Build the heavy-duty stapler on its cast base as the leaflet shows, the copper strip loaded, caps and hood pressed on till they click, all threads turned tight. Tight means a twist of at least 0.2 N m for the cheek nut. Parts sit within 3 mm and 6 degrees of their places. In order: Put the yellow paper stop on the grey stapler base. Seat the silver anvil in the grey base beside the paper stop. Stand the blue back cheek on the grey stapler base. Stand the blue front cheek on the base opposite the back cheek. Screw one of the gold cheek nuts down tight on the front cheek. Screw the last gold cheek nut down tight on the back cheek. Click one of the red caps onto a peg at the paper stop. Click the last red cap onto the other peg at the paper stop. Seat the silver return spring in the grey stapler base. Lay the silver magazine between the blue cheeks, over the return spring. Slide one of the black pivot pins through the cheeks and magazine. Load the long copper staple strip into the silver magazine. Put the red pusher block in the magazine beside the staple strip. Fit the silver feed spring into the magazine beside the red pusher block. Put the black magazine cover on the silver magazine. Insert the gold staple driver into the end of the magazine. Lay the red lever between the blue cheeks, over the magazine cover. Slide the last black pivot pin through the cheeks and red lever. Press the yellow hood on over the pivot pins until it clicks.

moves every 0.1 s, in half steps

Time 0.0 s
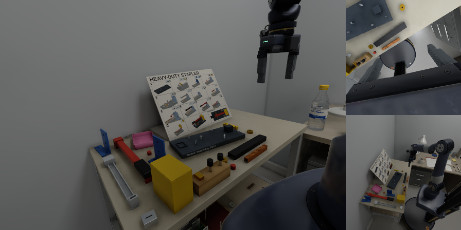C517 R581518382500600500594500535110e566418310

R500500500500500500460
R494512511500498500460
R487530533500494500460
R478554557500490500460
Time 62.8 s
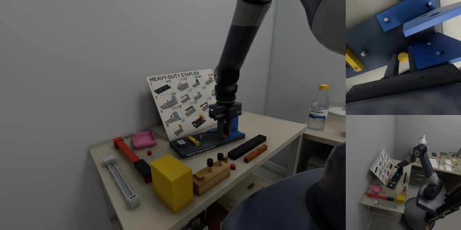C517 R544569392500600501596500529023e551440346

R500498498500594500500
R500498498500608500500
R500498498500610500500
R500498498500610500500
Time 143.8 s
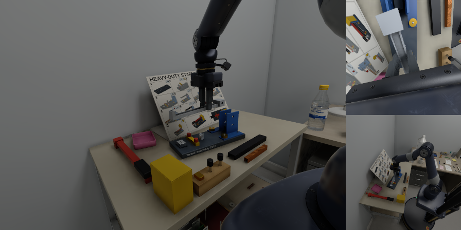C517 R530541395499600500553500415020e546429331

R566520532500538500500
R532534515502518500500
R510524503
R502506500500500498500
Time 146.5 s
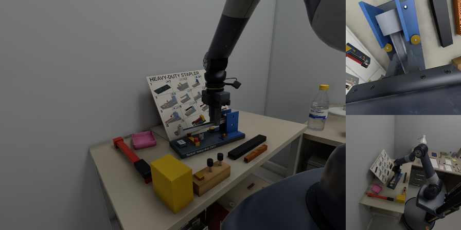C517 R537559399500600501542501409020e548438343

R500526500
R502514498
hold
R500498498
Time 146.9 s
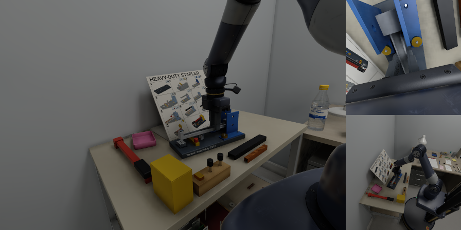C517 R537563399500600501542501409020e547440345

hold
hold
R500502500
R500506500
R500504500
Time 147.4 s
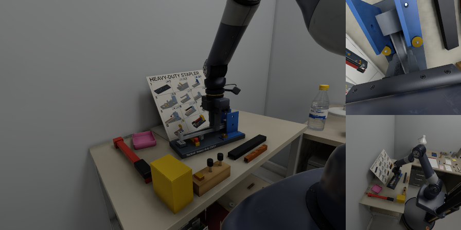C517 R537564399500600501541501409020e547441346

R500498498
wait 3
R502498500
hold
R502498498500500500510
R502498498500500500507
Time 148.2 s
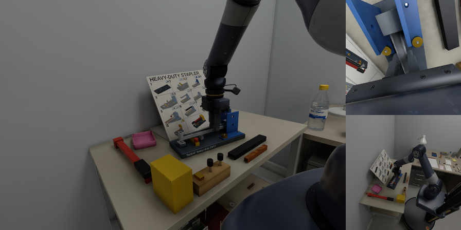C517 R537564399500600501541501409020e547441346

hold
R500484498
R499462496
R494450473501504492500
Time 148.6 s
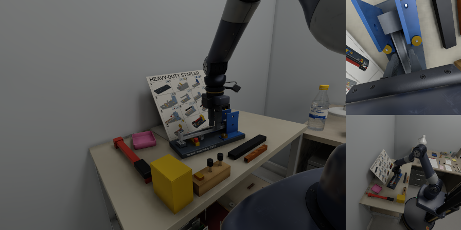C517 R537560399500600501541501409027e547438344

R484454439505510482500
R476466410506514475500
R472478395506516471500
R473486391508518469500
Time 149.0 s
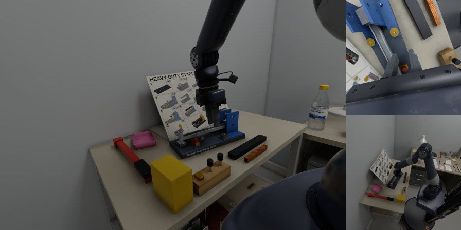C517 R532553381518598504532498405027e541429330

R473488391509518467500
R471486389507518467500
R471486391506518469500
R475490393508518469500
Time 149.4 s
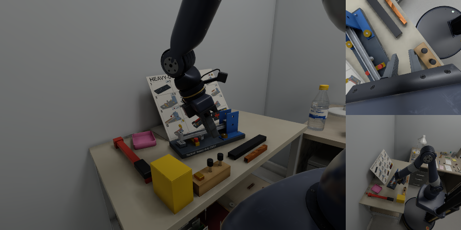C517 R525550358541591507519499402027e530426318

R474494395508518471500
R481508421505514478500
R490528456500508488500
R498530484499504496500
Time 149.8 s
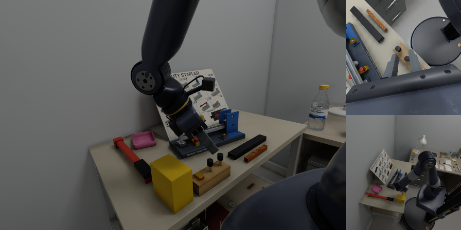C517 R521552341556582507510501401027e519429314

hold
hold
hold
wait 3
R502500500
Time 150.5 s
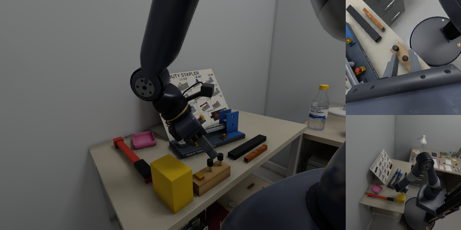C517 R521554340557582506510501400027e517430314

hold
hold
R502502500
R502516500
R502530500
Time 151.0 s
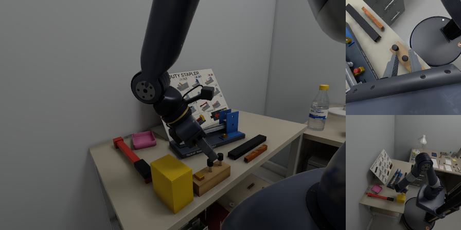C517 R521557341557582506510501400027e516431315

R502534500
R502528500
R502516500
R502504500500500500473
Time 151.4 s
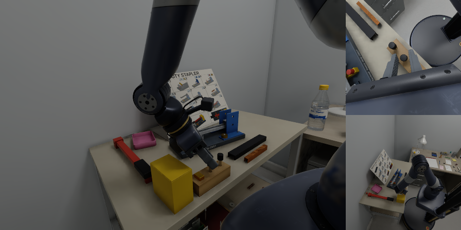C517 R521562341557582506510501400027e512435318

hold
hold
hold
R502494500
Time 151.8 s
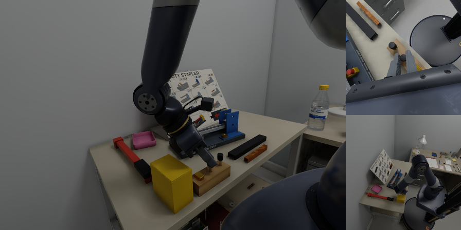C517 R521562341557582506510501400014e512435318

R502472500
R505448497498502502500
R516438486490508511500
R532444474481516522500
